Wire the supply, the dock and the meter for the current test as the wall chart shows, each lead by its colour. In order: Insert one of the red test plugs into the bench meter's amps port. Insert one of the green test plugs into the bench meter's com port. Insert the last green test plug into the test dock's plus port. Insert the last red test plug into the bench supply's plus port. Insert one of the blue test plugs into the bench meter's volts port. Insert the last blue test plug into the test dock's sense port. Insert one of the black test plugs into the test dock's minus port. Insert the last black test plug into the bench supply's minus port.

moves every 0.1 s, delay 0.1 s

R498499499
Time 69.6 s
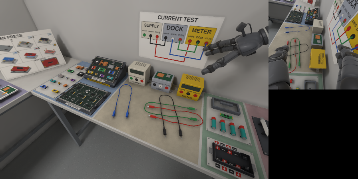C540 R587561379435566537542491590152t500408677i515590678m485590678e683559264

hold
hold
R499498500
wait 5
Rt500501500i500499500m500499500
R497499499502498498500t500509500i500491500m500491500e502495497
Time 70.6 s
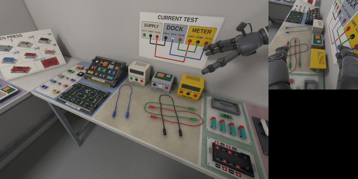C540 R587561379435566537542491590152t500408677i515590678m485590678e683559264

R495499499505496495500t500512500i500488500m500488500e503489495
R493499498508494491500t500511499i500489499m500489499e506476491
R490500497512490487500t500508499i500490499m500490499e505467488
R487501495516485481500t500506500i500489500m500489500e503469494
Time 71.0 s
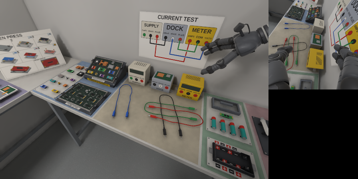C540 R585561379439569538533479592133t500421677i515577678m485577678e684552263

R485503495518482477500t500506500i500488500m500488500e498476503
R481506495519478474500t500506500i500488500m500488500
R479508495519475471500t500507500i500488500m500488500
R477509494518473470500t500508500i500488500m500488500
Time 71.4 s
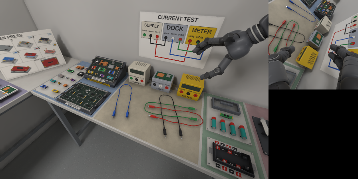C540 R579564377453577542493448585111t500429677i515562678m485562678e683540264

R474511493515472470500t500509500i500488500m500488500
R473514493513472470500t500509500i500488497m500488497
R473515493511471471500t500509500i500488492m500488492
R473516493508469472500t500509500i500487486m500487486e480476527
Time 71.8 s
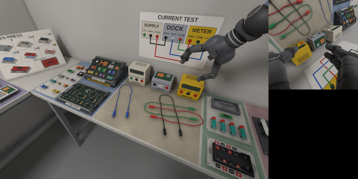C540 R569570374470584545436448557085t500440677i515547676m485547676e677530274

R474517493506469473500t500510500i500488486m500488486
R473519493504468474500t500510496i500489490m500489490
R473520493502468476500t500512490i500490495m500490495e474481529
R474520494500468478500t500512486i500491499m500491499e473469522
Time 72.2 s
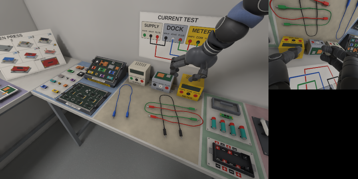C540 R557580371485590541402481507052t500455673i515530660m485530660e664518290

R476519494499468479500t500513486i500495500m500495500e473469520
R476520493497468481500t500510491i500496500m500496500e470463517
R475521494496467483500t500507496e466452512
R475523494495466484500t500505499e460446510
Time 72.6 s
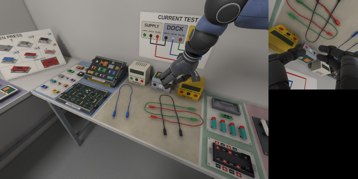C540 R549588369494594534407506465033t500468659i515524660m485524660e653505296

R475524493493465485500t500505500e455448511
R477525494491464487500e460470516
R479525496490464490500t500505499i500498499m500498499e470495521
R483527497490467493500t500500501i500499500m500499500e477508523
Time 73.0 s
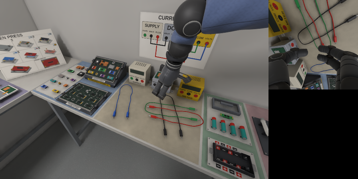C540 R538601366500598519447516417026t500474658i515523660m485523660e632485305

R485525497490472495500t500503499i500497499m500497499e480511522
R486523497491478497500t500501500i500501500m500501500e483512519
R488519498492484499500t500501500
R492515498493490500500
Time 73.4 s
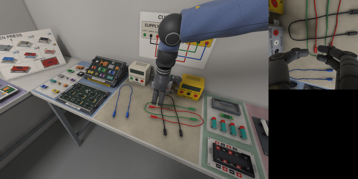C540 R533612364500600505479505402024t500476658i515522660m485522660e623489313

R495513498495495500500
R497509499
R498505500499500500500
hold
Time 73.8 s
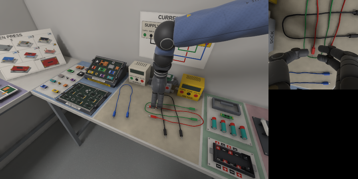C540 R532616364500600500484500401025t500476658i515523660m485523660e621492316

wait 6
R498499499
hold
R498499499
hold
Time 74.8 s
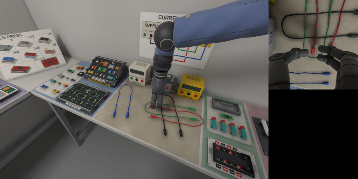C540 R532616364500600500484500401025t500476658i515523660m485523660e621492316

hold
R497504499500502500500
R496510498500503500500
R496516498500504500500
R496518498500504500500
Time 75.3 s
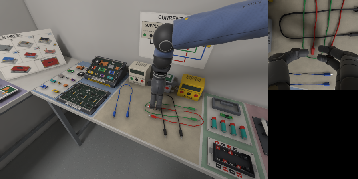C540 R531619363500600500481500402025t500476658i515523660m485523660e621494317

R497517498500503500500
R498514499
R498509500e499505503
R498505499
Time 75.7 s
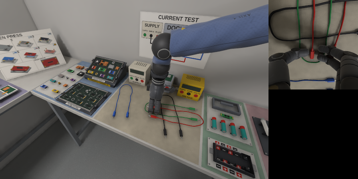C540 R530627363500600500477500403025t500476658i515523660m485523660e620500320

R498502499
hold
Ri500500501
Rm500500501
hold
Rt500501501
hold
Rm500500501
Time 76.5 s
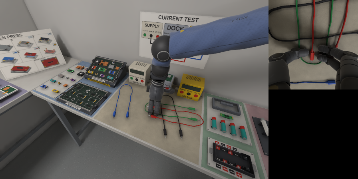C540 R530628363500600500477500403024t500476659i515523660m485523660e620500320

Rt500504500i500496500m500496500
R499499499t500505500i500495500m500495500
R500498499i500495500m500495500
Rt500503500i500495500m500495500
Rt500503500i500495500m500495500
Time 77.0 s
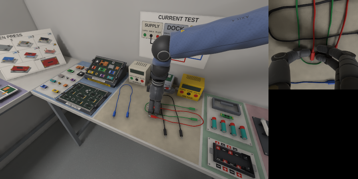C540 R530627363500600500477500403014t500481659i515517660m485517660e621500320

Rt500503500i500495500m500495500
Rt500504500i500495500m500495500
Rt500499500i500495500m500499500
Ri500495500m500501500
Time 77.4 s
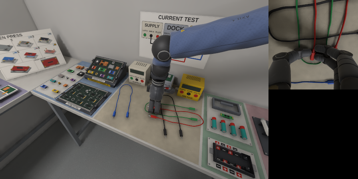C540 R530627363500600500477500403008t500483660i515512661m485514661e621500320

Rt500499499i500494499
Ri500494499
Ri500494499
Rt500505498i500497498m500497498
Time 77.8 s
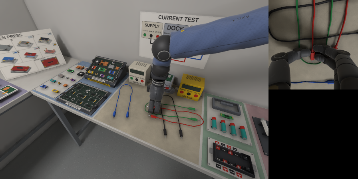C540 R530627363500600500477500403008t500481659i515508661m485515661e621500320

R499497499m500496498
R499495500
R499492500
R499489500t500504498
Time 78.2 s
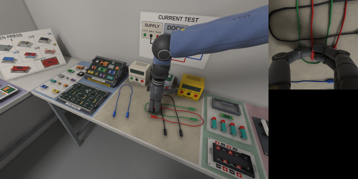C540 R530626363500600500477500403006t500483659i515508660m485513660e621499319

R499487499
R499487499
R499492500
hold
